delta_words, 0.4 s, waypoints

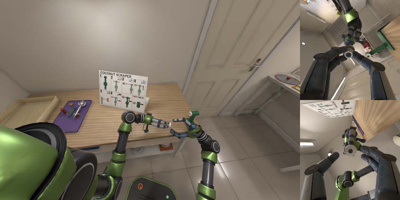R 145 545 306, -96 -1 27, -14 87 -48, 53, tips 0 -36 145, 12 35 147, -12 35 147. L 100 548 322, 95 -3 -30, 23 71 67, 10, tips 0 13 145, 12 -15 146, -12 -13 146. Base. Head 16 46. Camera 1550, 0 72 69, 100 0 0

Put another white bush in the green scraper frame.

R left 16 away 5 tipaway 0 close 15t500508500i500492500m500492500 L right 0 close 10t500492497i500507498m500506498 B500500500 E500500
